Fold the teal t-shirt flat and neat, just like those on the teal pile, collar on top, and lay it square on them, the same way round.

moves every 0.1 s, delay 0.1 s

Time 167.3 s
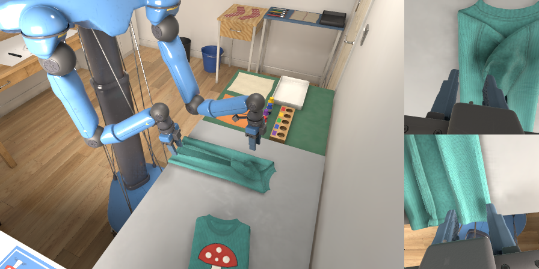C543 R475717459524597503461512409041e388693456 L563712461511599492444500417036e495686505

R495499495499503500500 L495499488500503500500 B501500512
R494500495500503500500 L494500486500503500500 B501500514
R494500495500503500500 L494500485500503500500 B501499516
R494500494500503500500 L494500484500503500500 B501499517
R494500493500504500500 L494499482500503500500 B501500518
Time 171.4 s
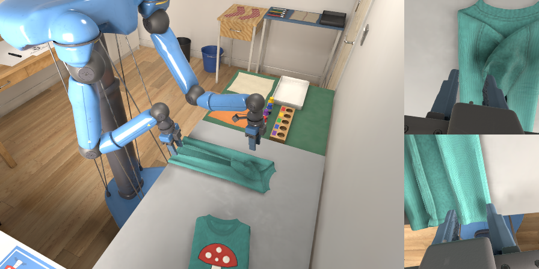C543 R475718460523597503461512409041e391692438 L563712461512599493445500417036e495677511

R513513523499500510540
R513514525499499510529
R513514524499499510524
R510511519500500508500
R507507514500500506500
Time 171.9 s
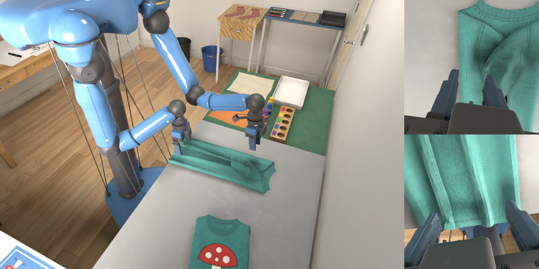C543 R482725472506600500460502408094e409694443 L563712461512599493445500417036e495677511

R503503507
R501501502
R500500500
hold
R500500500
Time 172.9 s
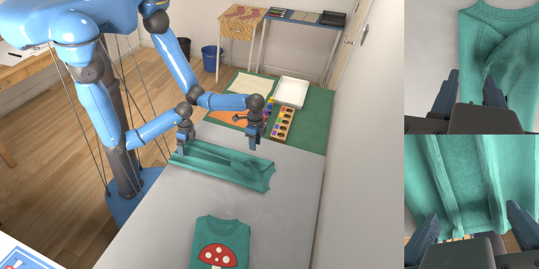C543 R483731475500600500460500408094e412694445 L563712461512599492445500417036e495677511

R500510499
R500505500
R500502500
hold
hold
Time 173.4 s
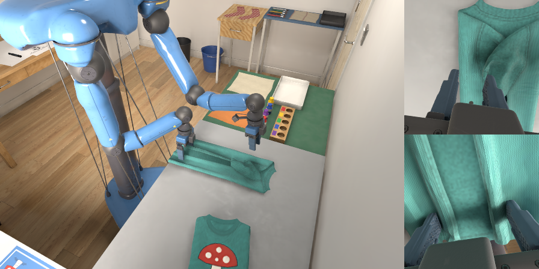C543 R483736474500600500460500408094e411694444 L563712461512599492445500417036e495677511

R499502501
R497502501
R495501502
R493501503
R493502503
R493502503
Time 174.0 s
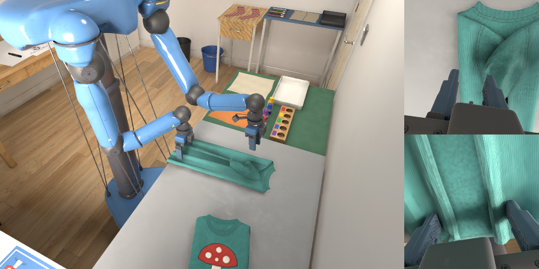C543 R481736475501600500460500408094e410694444 L563712461512599492445500417036e495677511

R493501503
R493501502
R494502502
R496502502
R497501501
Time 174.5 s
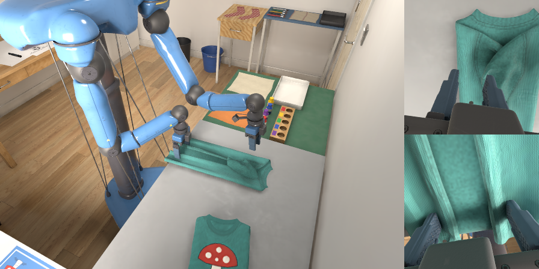C543 R479736476501600500460500408094e408694443 L563712461512599492445500417036e495677511

hold
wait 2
R499501500
R500496498
R501490496
R502487495
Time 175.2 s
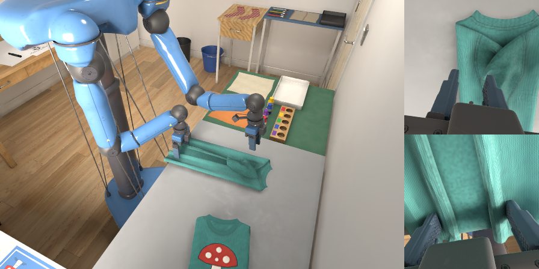C543 R478735476500600500460500408094e408694443 L563712461512599492445500417036e495677511

R502486495
R502485496
R503486496
R502492497
hold
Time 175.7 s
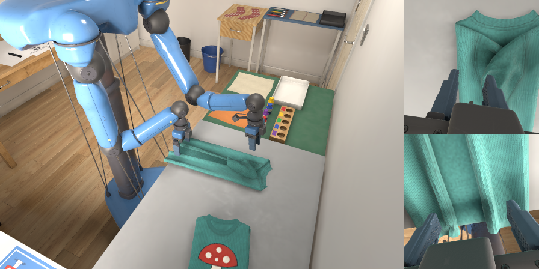C543 R479728474500600500460500408094e409694444 L563712461512599492445500417036e495677511

hold
hold
R503498492500496499495 L502499502500503500500
R508495482499492498486 L505499504501507500504
R514492471498488497500 L508498505502510500500
R518491464498485496476 L511497506502513500507
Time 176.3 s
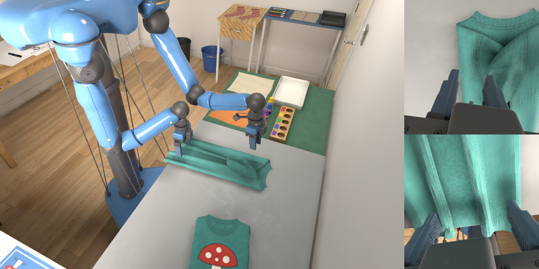C543 R481726470502600500466500406094e410694444 L564712462511599493440501420036e495676511

R520490462497484496500 L511498506502514500500
R522490463497483496485 L510498506502514500510
R524490466497483495500 L510497505502514499500
R525490469497483495491 L509497504502514499504
R528490474497483495500 L508497503502514500500
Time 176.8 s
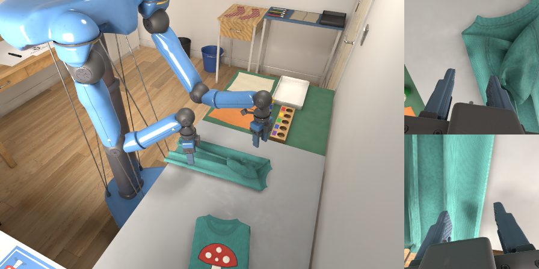C543 R493721450510599498496498400061e414694444 L570710465510599494422504438046e500674511

R530491479498484496500 L508498501502514500500
R532492485498483498500 L507498499501515500500
R533492488498483500500 L506498499501515501500
R534492489498483502500 L506497498502514501500
R534492489499483503500 L505497498502514501500
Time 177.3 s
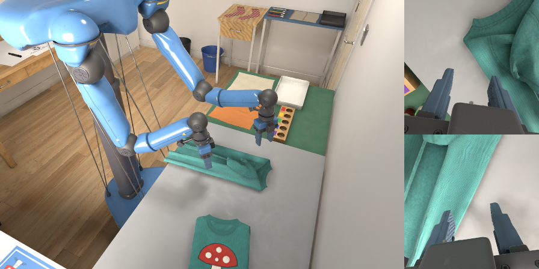C543 R510716439516599499529494404052e428692443 L574709465508600494407505463050e504670510

R534491489499483503500 L505497497502515501500
R535492489499483502500 L505497497501515501500
R536492488499483502500 L505498497501515501500
R536492488499483503500 L505498497502515501500
R537492489498483503500 L505497496502514501500
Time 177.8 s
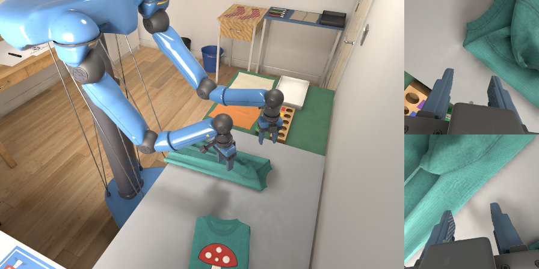C543 R530712433510600501559495419052e450684439 L577708464504600496400504491050e508666508

R538493488498483502500 L504497496501514501500
R538493487499483502500 L503497495501515501500
R538493488499483502500 L503497495502515500500
R540493488499483502500 L503497494502515500500
R539494488499484502500 L503497493501514501500
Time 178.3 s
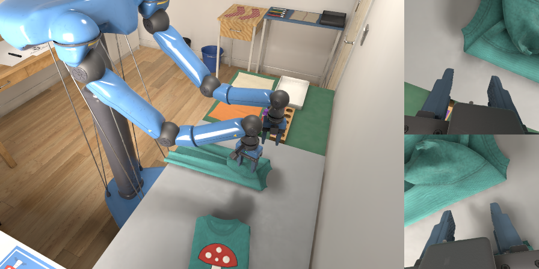C543 R551708426504600501582498443052e472668435 L579707461501600498402502520050e512660505

R533495490499487502500 L502498494501511501500
R523496493499491501500 L501498496501508501500
R512497496499495500500 L500499498
hold
hold
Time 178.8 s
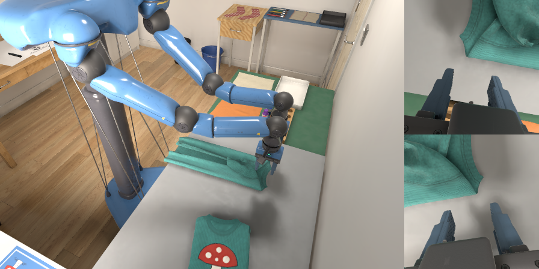C543 R566706421499600500593501463052e487648433 L581706459499600500407499537050e514656502

hold
hold
hold
R500502501 L500502500
R500508501e500509500 L499508500e499510500
